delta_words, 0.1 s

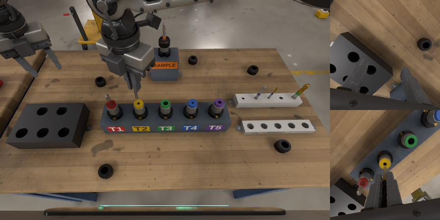R -80 317 280, 0 100 0, 88 0 -48, 7. L -363 346 374, 0 100 0, 87 0 50, 58. Base. Head 0 57. Camera 518, 0 84 54, 100 0 0

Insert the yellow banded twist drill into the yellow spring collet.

R down 15 away 1 tipaway 0 close 7 L right 0 B500500500 E500500
